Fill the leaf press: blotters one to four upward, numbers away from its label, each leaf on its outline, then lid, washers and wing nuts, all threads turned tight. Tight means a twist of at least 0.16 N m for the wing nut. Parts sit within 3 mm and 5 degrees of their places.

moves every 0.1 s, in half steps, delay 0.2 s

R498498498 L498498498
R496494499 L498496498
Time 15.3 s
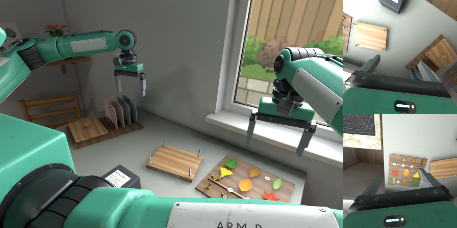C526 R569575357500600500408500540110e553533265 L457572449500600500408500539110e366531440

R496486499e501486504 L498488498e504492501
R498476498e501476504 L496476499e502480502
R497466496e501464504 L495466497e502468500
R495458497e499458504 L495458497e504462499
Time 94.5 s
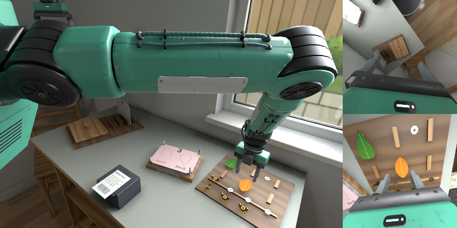C526 R578638395500600500575500434058e551516334 L382520467500600500400500499110e302478422

hold
hold
R500498498
R500500498
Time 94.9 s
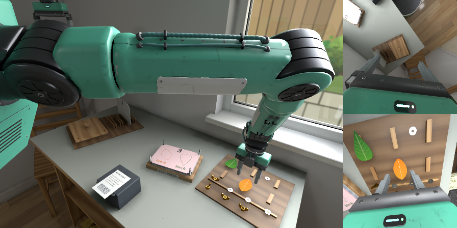C526 R579638394501600501575500434058e551517334 L382520467500600500400500499110e302478422

R497514496
R497530496
R500532498
R498528498
R498522498
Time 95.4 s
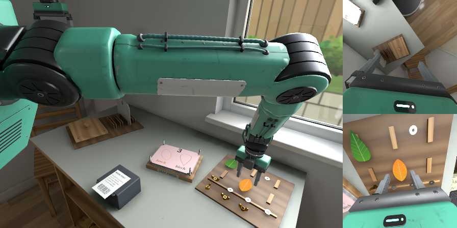C526 R579642394501600500575500434058e551519336 L382520467500600500400500499110e302478422

R498518498
R500508498
hold
hold
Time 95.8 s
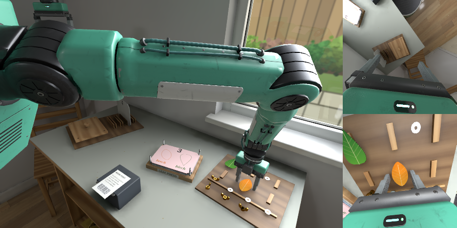C526 R579648394501600500575500434058e551523338 L382520467500600500400500499110e302478422

R498498498500500500497
R498498498500500500496
hold
R498496498500500500497
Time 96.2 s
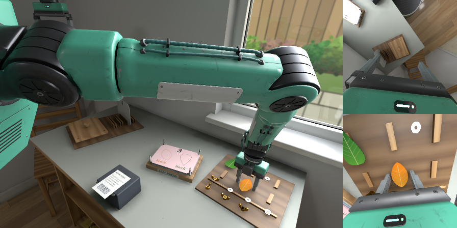C526 R579648394501600500575500434054e551524338 L382520467500600500400500499110e302478422

hold
R498496498500500500497
hold
R498498498500500500497
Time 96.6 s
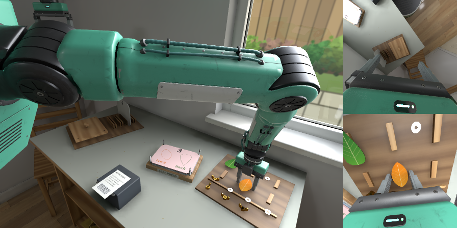C526 R579648394501600500575500434048e551524338 L382520467500600500400500499110e302478422

hold
R498498498500500500497
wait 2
R498498498502500500496
R498498498502500500509
hold
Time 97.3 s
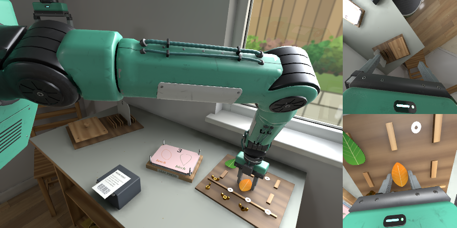C526 R579648394500600500575500434045e551524338 L382520467500600500400500499110e302478422

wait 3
R488474502
R475452509
R447452524
R417464537
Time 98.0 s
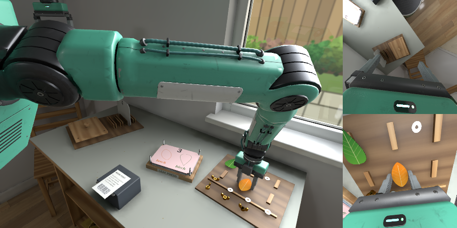C526 R578647395500600501575500434046e551522337 L382520467500600500400500499110e302478422

R407476546
R405484548
R403490548500494500500
R403492546500486500500
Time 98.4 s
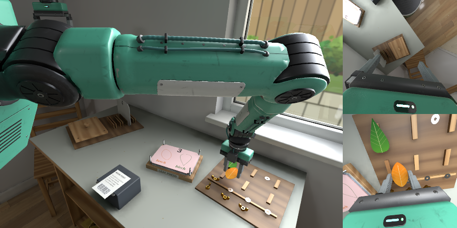C526 R563639402501600501575500434046e551519336 L382520467500600500400500499110e302478422

R403492546500472500500
R405492546500462500500
R403492546500458502500e491540542
R402494544500456502500e489540549
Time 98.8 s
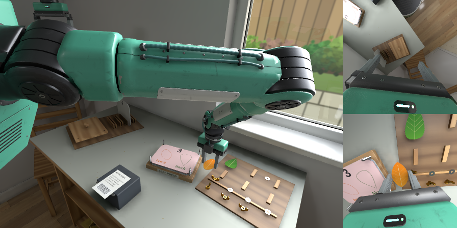C526 R542637413501600501582500443046e550524340 L382520467500600500400500499110e302478422

R403494546500454500500
R403496546500454500500
R403496546500456500500
R408496543500458500500
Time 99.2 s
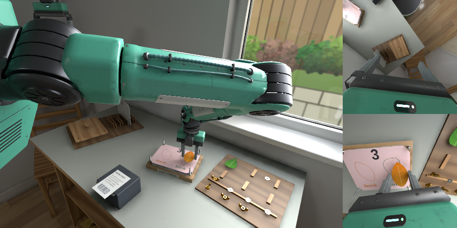C526 R521637424500600500596500473046e548533350 L382520467500600500400500499110e302478422

R425496534502466500500
R445496524502476500500
R470498512500486500500
hold
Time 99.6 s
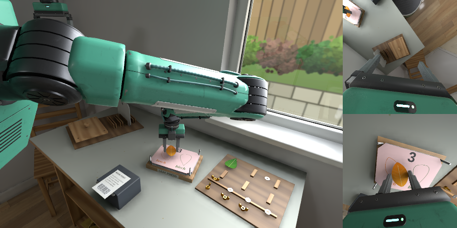C526 R502636434500600500600500504046e544542361 L382520467500600500400500499110e302478422

hold
R500496498
hold
hold
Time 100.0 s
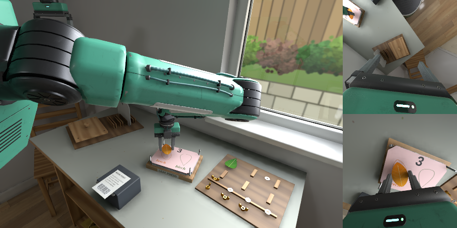C526 R498636436500600500599500510046e542544363 L382520467500600500400500499110e302478422

hold
hold
R497514496
R497530496
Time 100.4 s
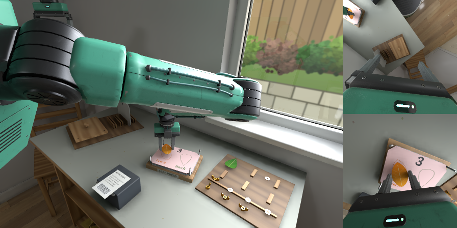C526 R498636436500600500600500510046e542544363 L382520467500600500400500499110e302478422

R498530498
R498520498
R500510498
R500500498500500500510
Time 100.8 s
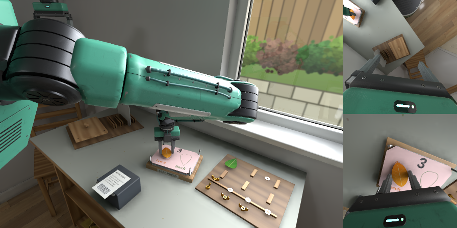C526 R498642436500600500600500510046e541546364 L382520467500600500400500499110e302478422

R498496498500498500509
hold
R498498498500500500500
hold
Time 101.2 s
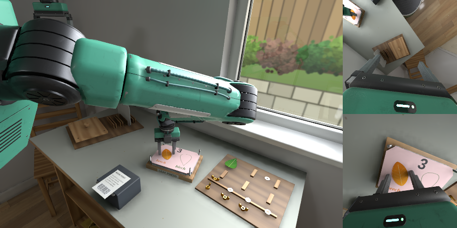C526 R498643436500600500599500511055e541547364 L382520467500600500400500499110e302478422

hold
R515480495500506500500
R535462492500514500503
R561458489500522500500
R583464487500528500500
R595472485500530500500
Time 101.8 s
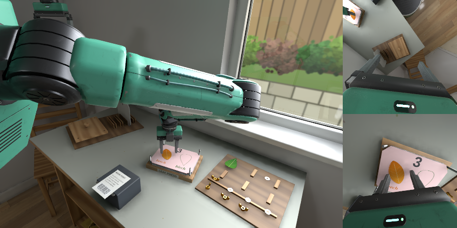C526 R502639435500600500600500505058e543544362 L382520467500600500400500499110e302478422

R599478484500530500504
R599482484500530498500
R599486484500530498500
R599492484500530500500
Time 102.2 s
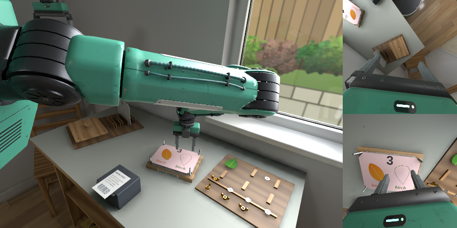C526 R522633432499600500599500483062e547535353 L382520467500600500400500499110e302478422

R599496484502530500503
R599500484502530498500
R599506484500530498500
R597516484500530500500
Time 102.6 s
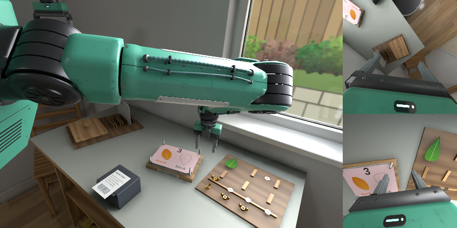C526 R545631429500600500592500461065e549530348 L382520467500600500400500499110e302478422

R591524485500530500500
R571526487500524498500e495518517
R545522492502516498500e495514519
R522512496502508500500
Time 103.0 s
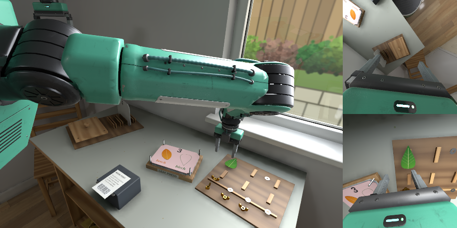C526 R566635426500600500581500441065e549532347 L382520467500600500400500499110e302478422

hold
hold
R498496498500500498500
hold
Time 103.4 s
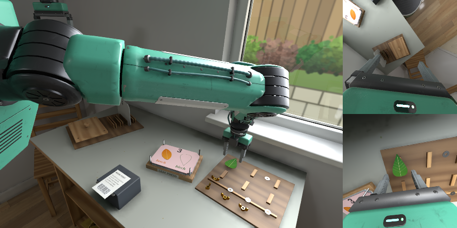C526 R573639425500600501576501435065e548533349 L382520467500600500400500499110e302479421

hold
R497514496500502500500
R495532497
R495534497
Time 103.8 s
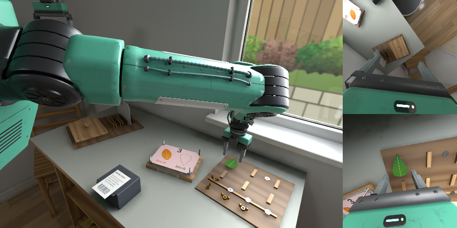C526 R573638425500600500576500435065e548533349 L382520467500600500400500499110e302479422

R498526498
R498522498
R498518498
R497508496
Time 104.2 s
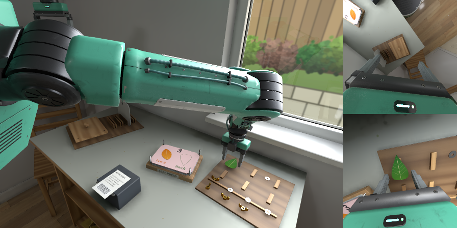C526 R573645425500600500575500434065e547537352 L382520467500600500400500499110e302479422

hold
hold
R500496498500502500497
R500498498500502500496
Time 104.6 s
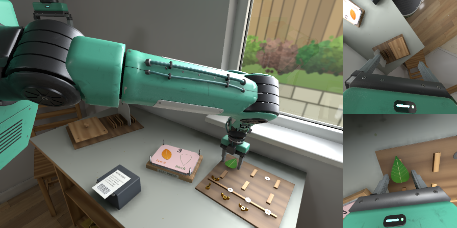C526 R573648425500600500575500434065e547539353 L382520467500600500400500499110e302479422

hold
R498496498500500500497
R498496498
R498496498502500500497
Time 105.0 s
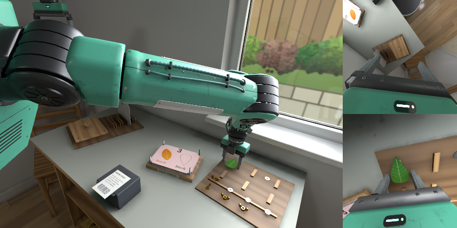C526 R573649424500600500575500433061e546539353 L382520467500600500400500499110e302479421

hold
R498496498500500500497
hold
hold
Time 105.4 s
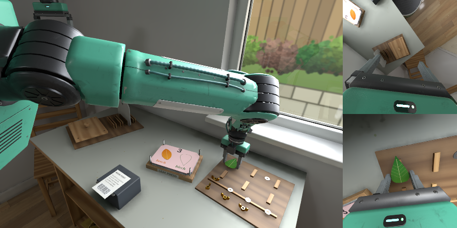C526 R573648425500600501575501433055e547539353 L382520467500600500400500499110e302479422

hold
hold
R495474497500488500500
R489452498500474500500
R480448500500448498500
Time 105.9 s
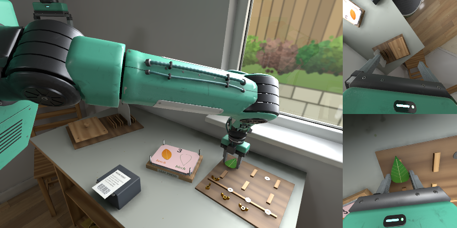C526 R572648425500600500575500434053e547539353 L382520467500600500400500499110e302479422

R464460501500420500500
R456466502500406500500
R452472503500402500500
R450474503500402500500
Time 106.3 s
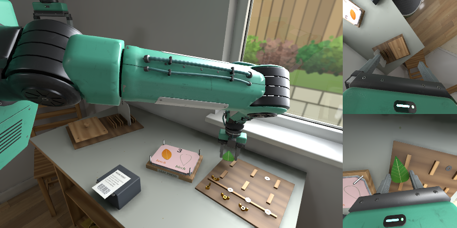C526 R567638425500600500597500476053e548533349 L382520466500600500400500499110e302479421

R447476501500400500500
R447480501500400500500
R445482502500400502500
R443484502500400502500
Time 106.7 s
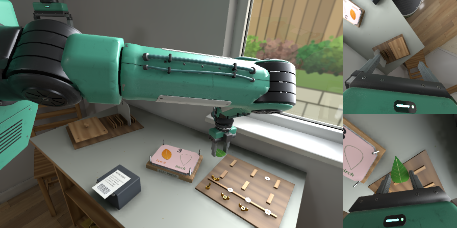C526 R556633426501600500587499549053e549530347 L382520467500600500400500499110e302479422

R443486502500400500500
R444488504500402500500
R444490504500402500500
R443496502500400500500
